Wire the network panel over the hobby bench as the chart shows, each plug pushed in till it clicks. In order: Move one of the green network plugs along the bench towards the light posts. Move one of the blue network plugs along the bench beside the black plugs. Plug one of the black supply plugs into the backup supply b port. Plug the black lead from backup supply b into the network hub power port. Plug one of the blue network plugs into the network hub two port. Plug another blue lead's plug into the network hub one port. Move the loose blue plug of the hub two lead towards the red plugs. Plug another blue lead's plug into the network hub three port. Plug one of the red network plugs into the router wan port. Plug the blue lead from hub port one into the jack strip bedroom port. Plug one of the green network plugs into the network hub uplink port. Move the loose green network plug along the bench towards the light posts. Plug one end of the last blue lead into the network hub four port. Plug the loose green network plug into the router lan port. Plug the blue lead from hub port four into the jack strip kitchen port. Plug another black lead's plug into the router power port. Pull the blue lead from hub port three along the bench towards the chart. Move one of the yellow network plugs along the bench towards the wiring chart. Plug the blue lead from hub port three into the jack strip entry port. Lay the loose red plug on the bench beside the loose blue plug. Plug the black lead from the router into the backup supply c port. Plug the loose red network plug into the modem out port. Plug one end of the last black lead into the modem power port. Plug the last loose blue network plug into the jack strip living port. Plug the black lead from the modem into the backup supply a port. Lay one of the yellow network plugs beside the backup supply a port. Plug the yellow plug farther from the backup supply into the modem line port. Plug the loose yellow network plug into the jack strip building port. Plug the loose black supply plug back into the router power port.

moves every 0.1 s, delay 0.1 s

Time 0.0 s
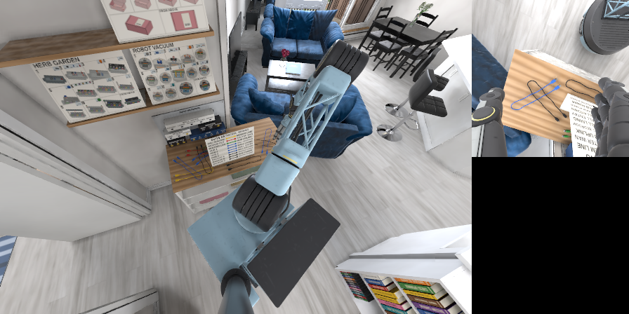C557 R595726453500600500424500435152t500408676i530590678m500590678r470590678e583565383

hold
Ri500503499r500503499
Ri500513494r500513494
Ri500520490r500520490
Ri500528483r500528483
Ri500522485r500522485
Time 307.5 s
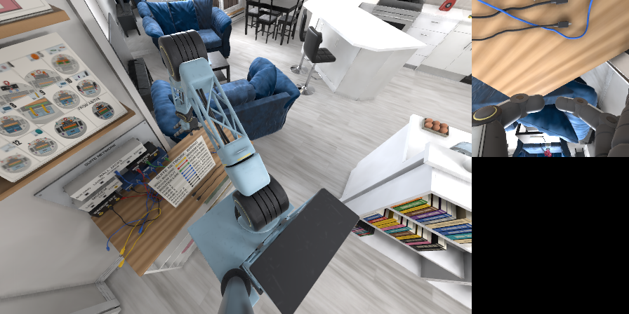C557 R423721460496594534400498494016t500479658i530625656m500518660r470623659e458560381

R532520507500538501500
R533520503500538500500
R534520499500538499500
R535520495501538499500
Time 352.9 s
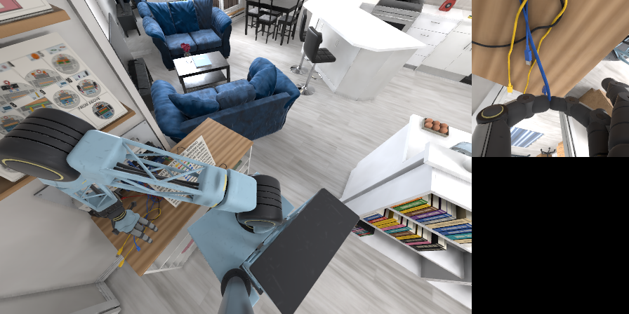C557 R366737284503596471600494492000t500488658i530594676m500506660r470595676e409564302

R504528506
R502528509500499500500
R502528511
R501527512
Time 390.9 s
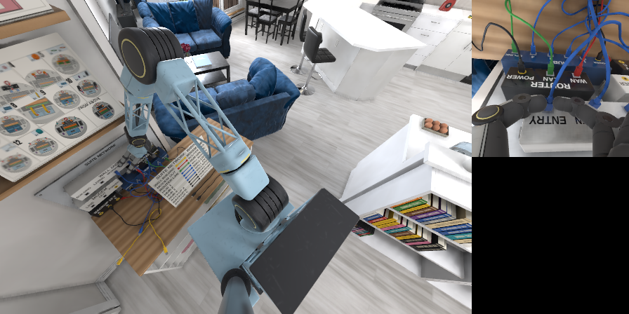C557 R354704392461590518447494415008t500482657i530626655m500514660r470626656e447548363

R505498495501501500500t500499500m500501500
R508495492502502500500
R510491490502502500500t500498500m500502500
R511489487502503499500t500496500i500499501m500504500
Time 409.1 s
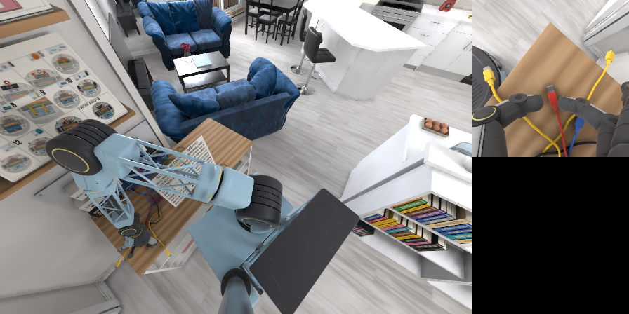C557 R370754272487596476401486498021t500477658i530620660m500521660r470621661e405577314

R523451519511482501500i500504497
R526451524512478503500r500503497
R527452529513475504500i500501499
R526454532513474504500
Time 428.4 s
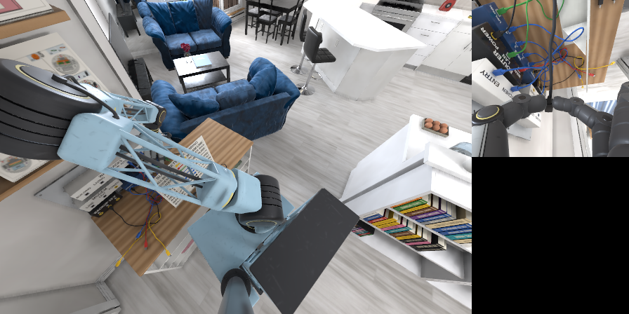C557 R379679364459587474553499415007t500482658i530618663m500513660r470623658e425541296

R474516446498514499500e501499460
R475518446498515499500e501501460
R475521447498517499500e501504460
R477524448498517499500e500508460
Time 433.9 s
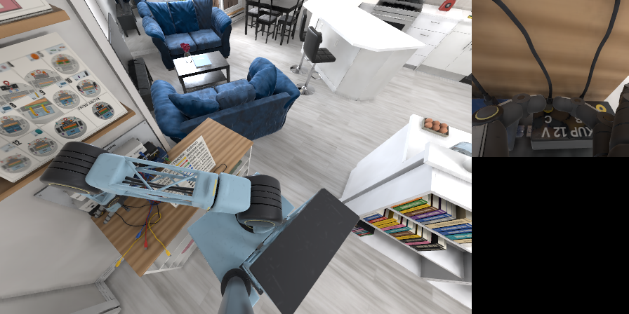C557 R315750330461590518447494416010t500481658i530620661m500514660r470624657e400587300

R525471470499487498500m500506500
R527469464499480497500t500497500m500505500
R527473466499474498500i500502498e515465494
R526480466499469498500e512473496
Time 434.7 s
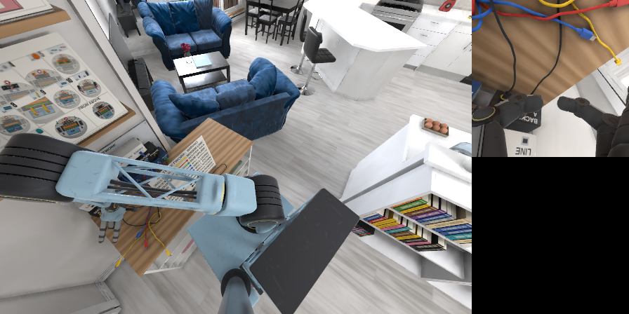C557 R335733302463592488516494402021t500476658i530624657m500521660r470624658e408565291

R524505473499465500500
R525508475499465500500
R526511476499465500500
R527515476499465500500
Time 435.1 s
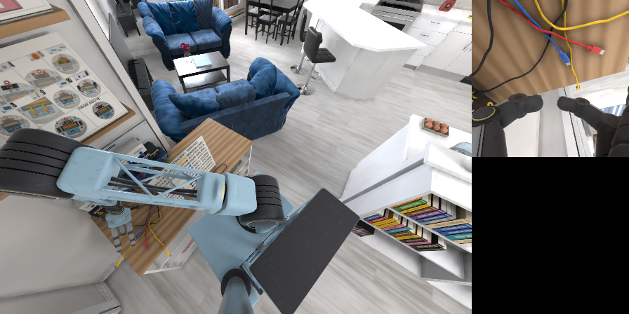C557 R346735290474592471563494423021t500476658i530624657m500521660r470624658e408566291

R527519477499465500500
R526522479499466500500
R524524482499469501500
R521525485499474500500
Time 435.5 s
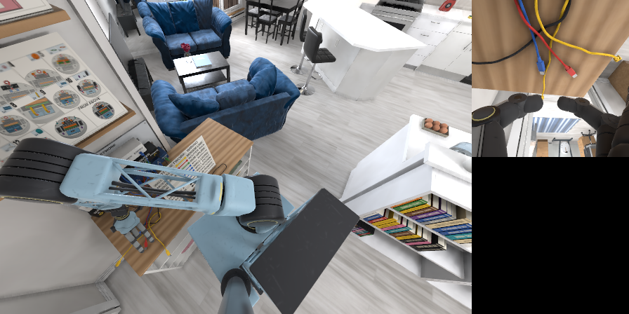C557 R358743281491592461593494464021t500476658i530624657m500521660r470624658e404574290

R517524489499480500500
R512520493499485500500
R507514496499491500500
R504508498500495500500
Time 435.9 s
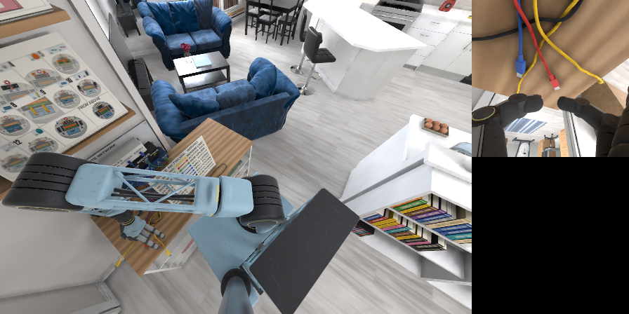C557 R364753276502591459600494492021t500476658i530624657m500521660r470624658e401582289

R502504499
hold
hold
R500503500500498500500t500501500
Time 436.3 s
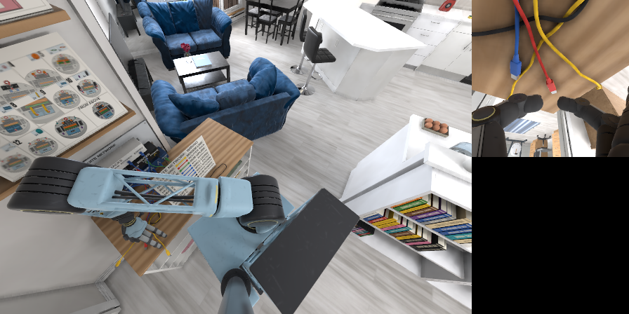C557 R365755276503591459600494495021t500476658i530624657m500521660r470624658e401583288

R501509499500496499500
R501515499500494499500
R501518499500493499500
R501518500500495499500
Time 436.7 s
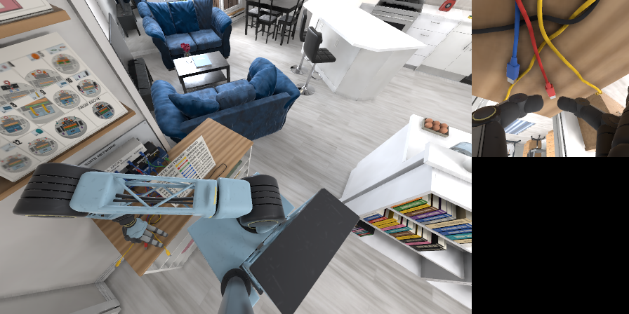C557 R365760275508591459600493504020t500477658i530624657m500521660r470624658e399590287

R501517500500497500500
R500512500
R500508500
R500504500
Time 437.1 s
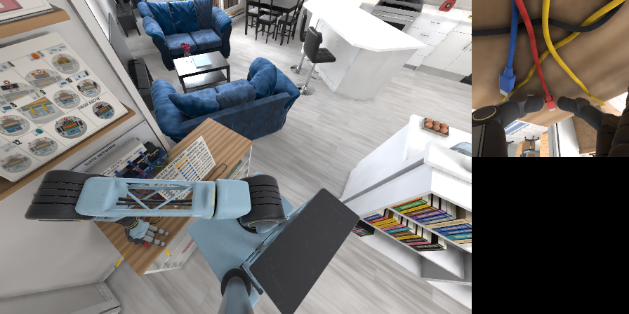C557 R366766275509591459600493506020t500477658i530624657m500521660r470624658e397595286

R500503500
R500502500
hold
Rt500499501
hold
Rt500500502m500498500
R502501501t500503501m500495500
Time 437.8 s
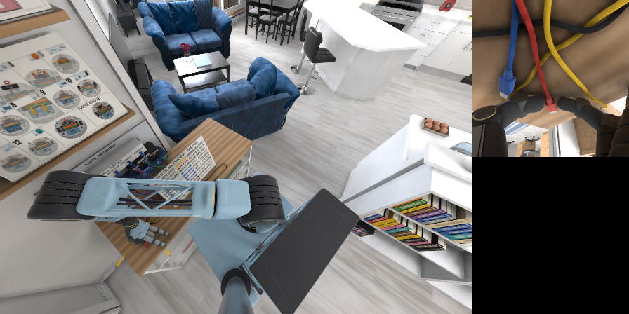C557 R365767275509591460600493506019t500478657i530624657m500521660r470624658e397596287

R503502501t500504501m500495500
Rm500495500
R502501500t500503501m500495500
Rt500498501m500499500
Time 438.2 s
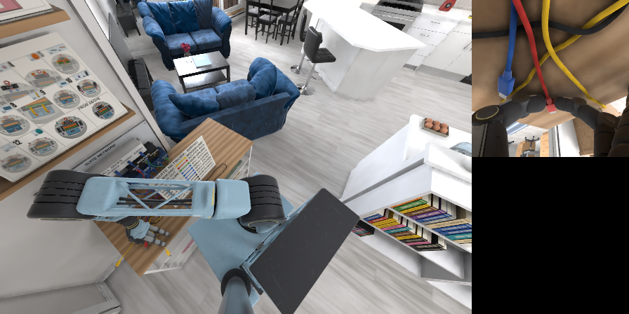C557 R366767275509591460600493506011t500481657i530624657m500515661r470624658e397595287

Rt500504497i500497503m500491494r500499501
Rt500510494i500493506m500482488r500495504
Rt500515491i500493506m500476484r500491507
Ri500492506m500478486r500492507
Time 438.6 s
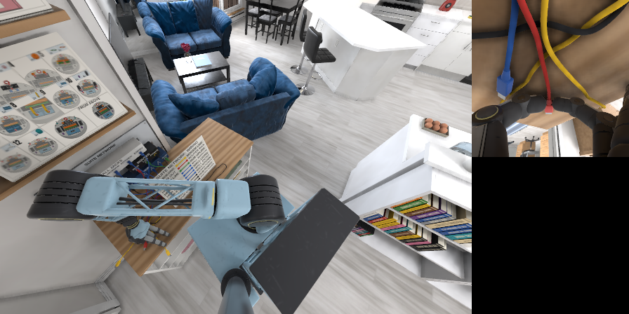C557 R366767275509591460600493506008t500481657i530622660m500513658r470619662e397595287

Rt500517491i500492506m500477486r500492506
R500500500i500492506m500476485r500492506
R500497500t500517490i500492506r500492505
R500491499i500492506m500475484r500492505
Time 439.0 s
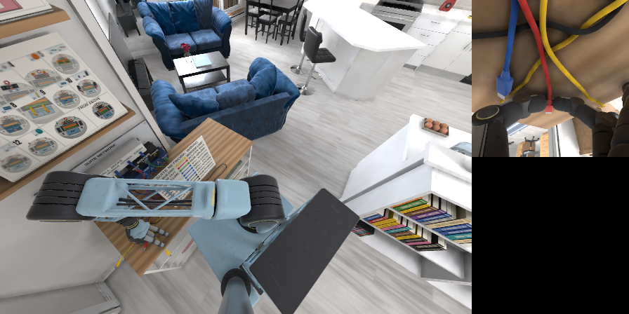C557 R366766276510591460599492506007t500483658i530617663m500513660r470609669e397595286

R500486499i500492506r500494504
R500481500t500515490i500492505m500477485r500493504
R501480501t500512492i500492505m500482489
R500486500t500508495i500492505m500487493r500496502
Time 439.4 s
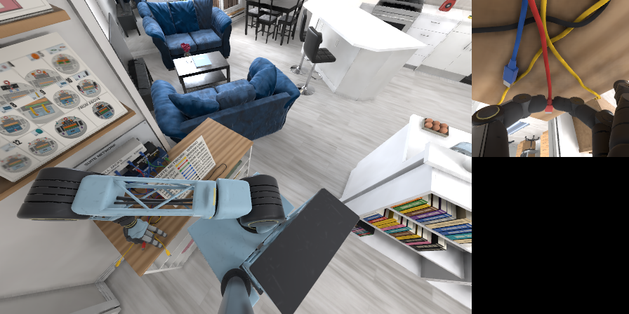C557 R366759275509591460600493506007t500482658i530607670m500513660r470601674e399588286

Ri500492505m500489494r500497501
Ri500492504
Ri500496502r500498501
Ri500509494r500509495
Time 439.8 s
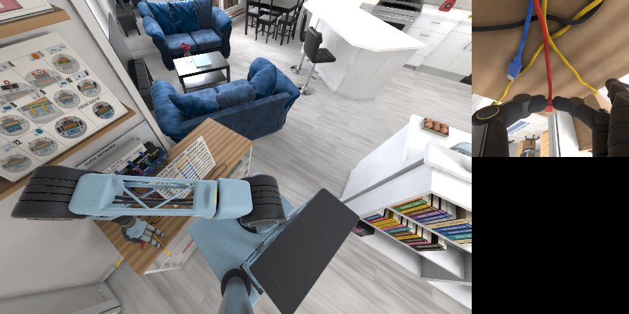C557 R366758275509591459600493506007t500482658i530598675m500513660r470598675e399587286

Ri500516491r500516491
Ri500515490r500515490
Ri500515489r500514490
Ri500506495r500506495
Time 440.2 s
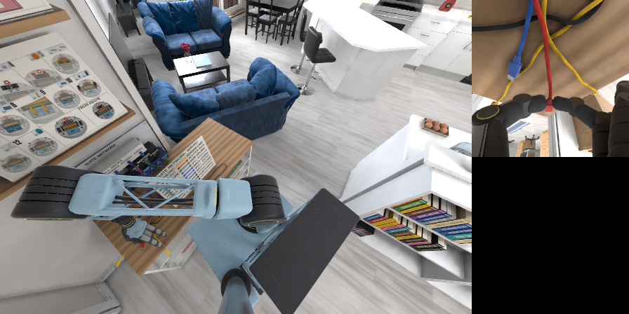C557 R366758275509591459600493506007t500482658i530614666m500513660r470613667e399587286

hold
Ri500506495r500506495
hold
hold
hold
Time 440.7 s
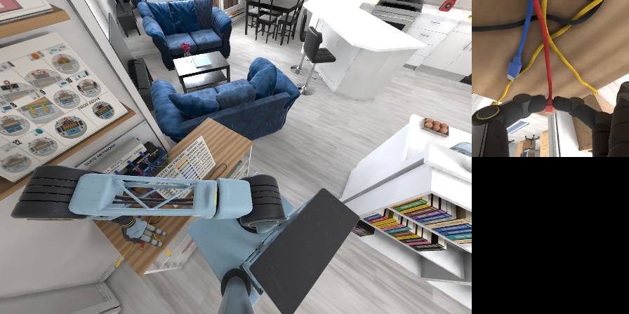C557 R366758275509591459600493506007t500482658i530619662m500513660r470617664e399587286

R500496498500501500500
R499491495501504500500
R498483491501508500500
R496476489501513500500
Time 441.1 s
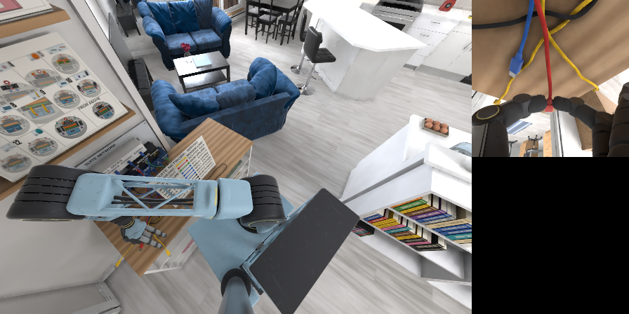C557 R365754273507591460600493500007t500482658i530620661m500513660r470618663e401583284

R492469490501520500500
R488464493501527499500
R485463499500531499500
R482465505500533499500
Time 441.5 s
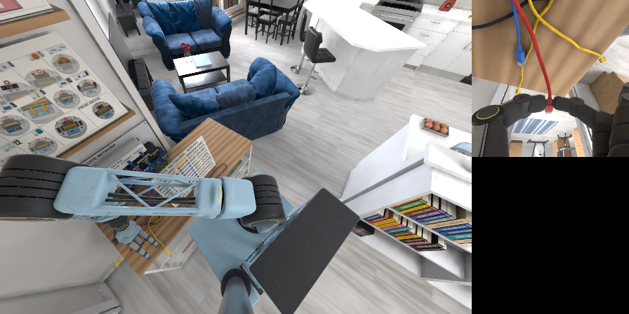C557 R360739270492592461592492463007t500482658i530620661m500513660r470618663e407569283

R480469512501534499500
R479473516501534499500
R479477520500534499500
R478480523500534499500
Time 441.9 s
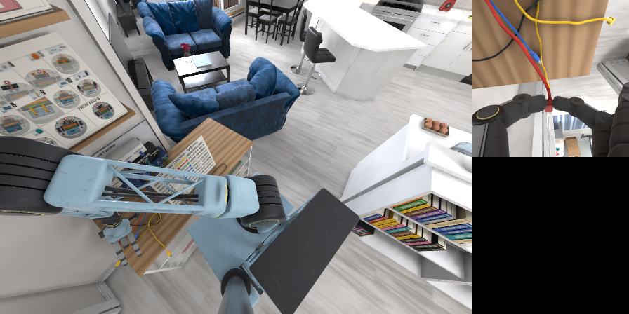C557 R351727277476592470561491422007t500482658i530620661m500513660r470618663e413558283

R476483527501534500500
R476487529501534501500
R476491533501533501500
R476495536501532501500e498502500
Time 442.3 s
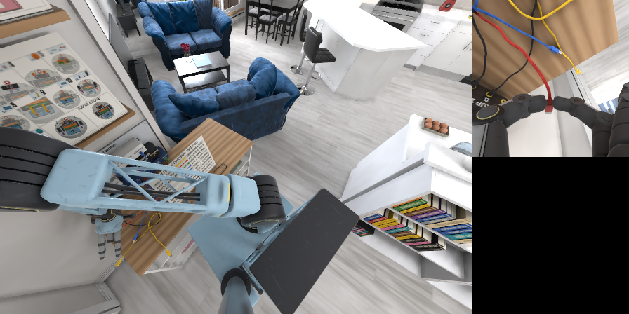C557 R341722288465592484521491403007t500482658i530620661m500513660r470618663e415555283

R476500537502531501500e495507500
R475503537502530502500e493511506
R475507538502528503500e491515512
R475509539503525503500e489518518
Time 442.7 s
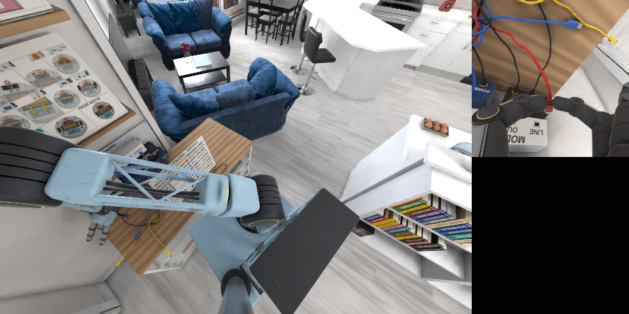C557 R330723307460591505470492405007t500482658i530620661m500513660r470618663e412558287

R474510536503521503500e488521508
R474511532503516504500e487523494
R477511526503511504500e487525484
R481509520503506503500
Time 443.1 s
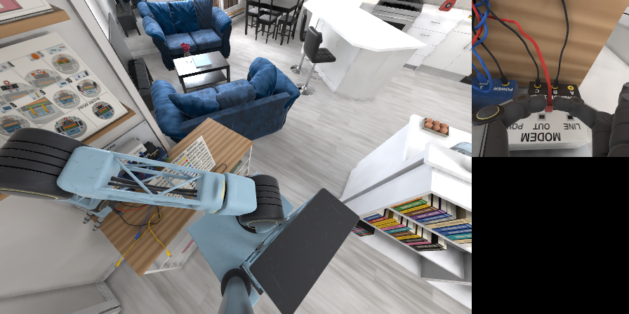C557 R320727321459589519447494415007t500482658i530620661m500513660r470618663e407567291

R486505513503503503500
R492503508
R496501501
hold
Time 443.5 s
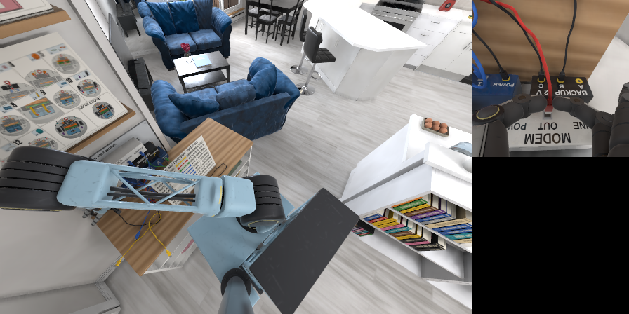C557 R316729325457588522445494417007t500482658i530620661m500513660r470618663e405572287

hold
hold
hold
hold
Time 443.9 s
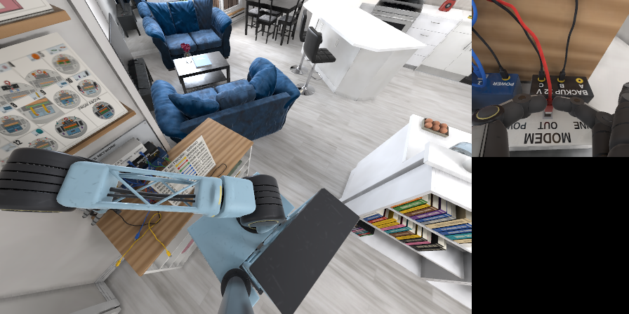C557 R315729325457588523445495417007t500482658i530620661m500513660r470618663e405572287

R500500501
R498500501
R496500503500501500500
R495500504
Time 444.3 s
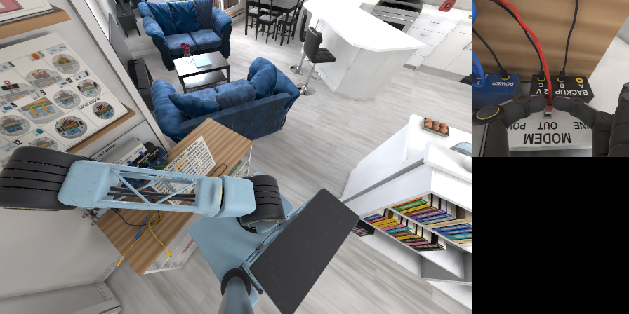C557 R314729326457587523444495417007t500482658i530620661m500513660r470618663e405572289

R495499504
R496499503
R496499503
R496500503
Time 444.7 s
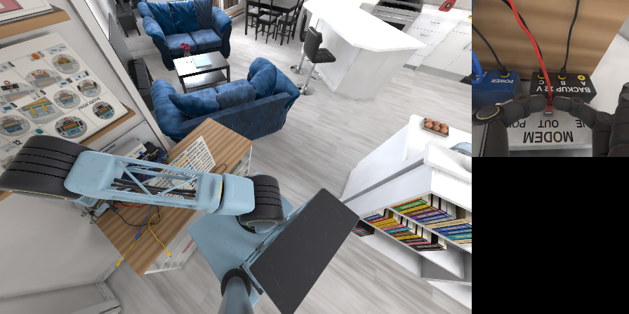C557 R312729327457588523444495417007t500482658i530620661m500513660r470618663e405573295

R496500504500499500500
R496500503499497500500
R496499504499497500500
R495499504500498500500
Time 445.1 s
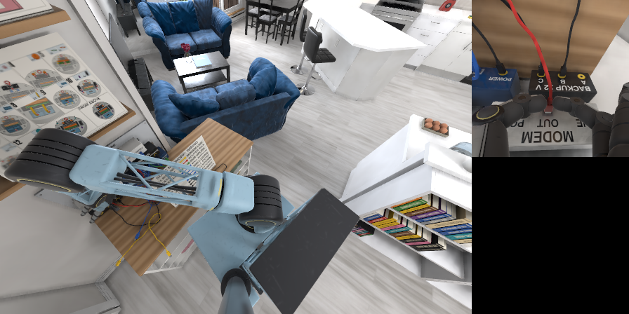C557 R311729328457588521447494416007t500482657i530620661m500513660r470618663e405573300

R495500503
R494500504
R493500505
R492500505i500505495r500506495
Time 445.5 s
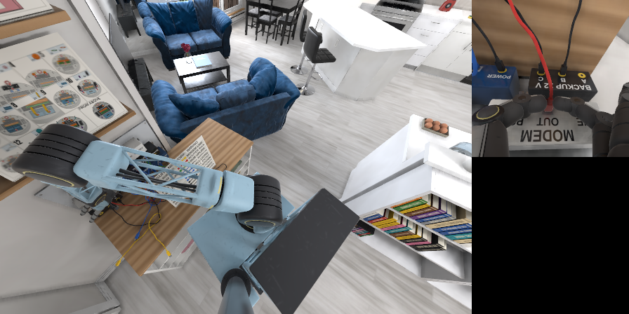C557 R309729329457588521447495415008t500482657i530620661m500514660r470618663e404574303

R493500505
Ri500506495
Rr500505495
hold
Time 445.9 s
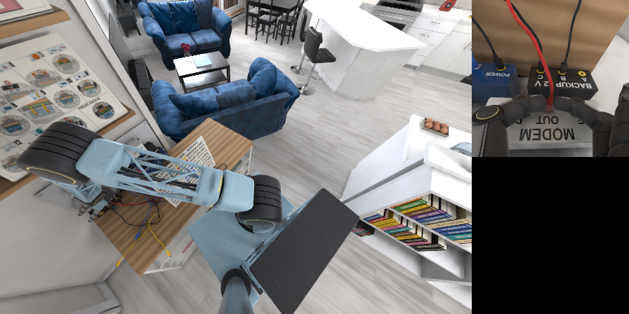C557 R308729330457588521447495415008t500482657i530622659m500514660r470624658e404574304

Rt500507497m500491496r500502498
R499500501t500503499i500501500m500496499r500501499
R502500500t500499500i500498502m500499500r500501500
R505498497m500501500
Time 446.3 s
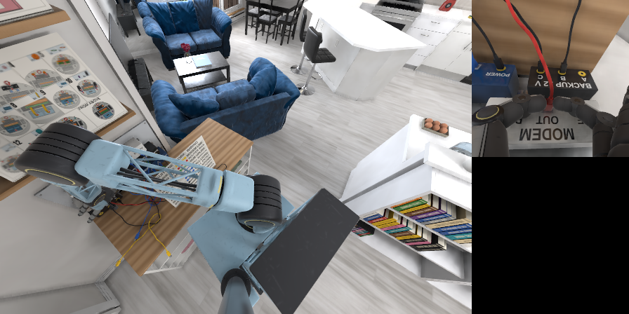C557 R309729329457587521447494415009t500482658i530623658m500514660r470623659e405574303

R509495495499501499500t500499500m500501500
R517490489498501498500t500498500m500502500
R525485485498499497500t500495500i500501499m500506500r500501499
R535482477497494496500t500496500i500502498r500501499
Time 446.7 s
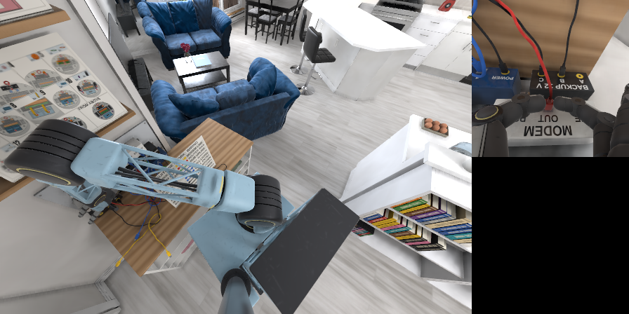C557 R316725325459589520447494415013t500480658i530622660m500516660r470623658e408567301

R544479474495490494500r500501499
R551481476494486493500i500503497
R554484479494483494500i500504496
R557489480494481495500
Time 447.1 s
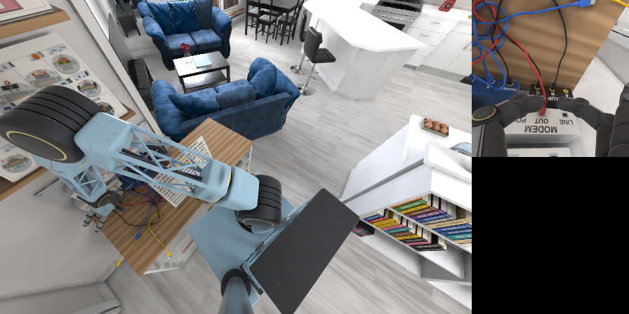C557 R336717314463593506464491407020t500477657i530621660m500520660r470624657e418552311

R558493481494480495500i500505496e529482555
R560497486494479495500i500503497e528489561
R562500491494479496500i500503497
R562504492494480497500i500501499
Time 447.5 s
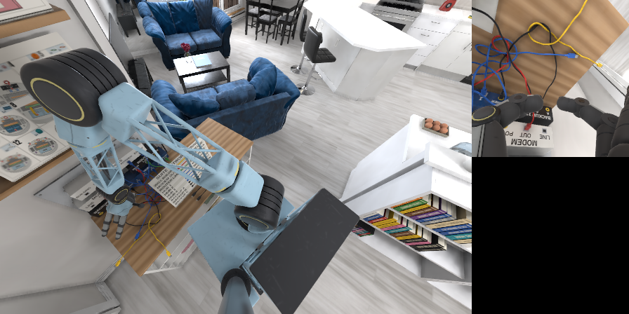C557 R361714307469595489493486401020t500477657i530624657m500520660r470624657e429544328

R561509495494480498500
R561513502494481499500
R561517508494482500500
R560521511495483501500
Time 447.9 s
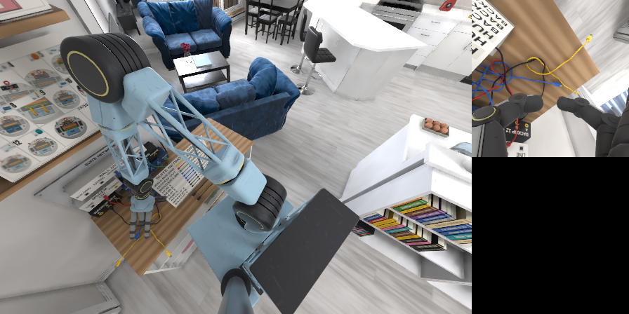C557 R387718308475593474520479404020t500477657i530625657m500520660r470624657e435544340

R558523515496485501500
R555524521497486502500
R552525526498487502500
R549526529499489503500
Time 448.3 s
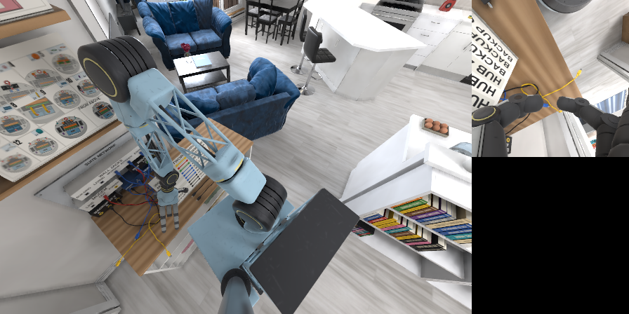C557 R411728316479591465541476412020t500477657i530625657m500520660r470624657e434550349

R545527532501491504500
R542528535503492505500
R538529537505493506500
R533529537506495506500
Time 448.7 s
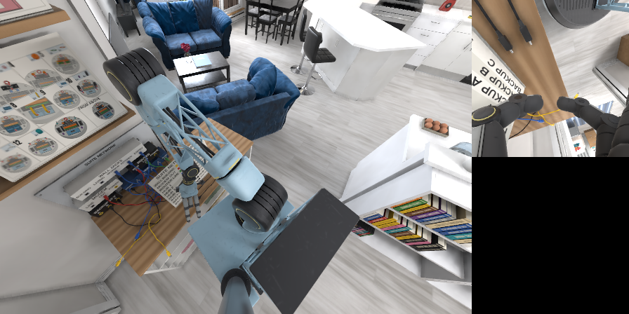C557 R429741331476590465554482418020t500477657i530625657m500520660r470624657e433563360

R527529535506496505500
R519526529505496504500
R512522523505497503500
R506516516504498502500
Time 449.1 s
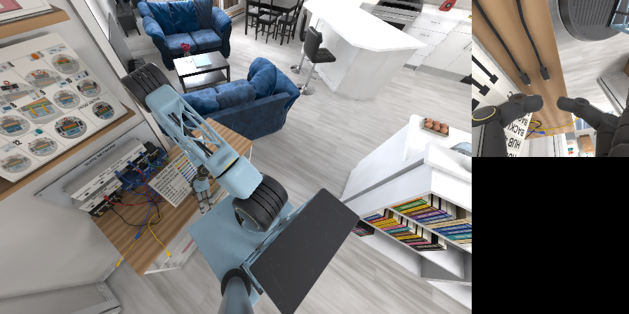C557 R438752344472591470560492420020t500477657i530625657m500520660r470624657e431576368

R503510509502499501500
hold
R500501501
hold
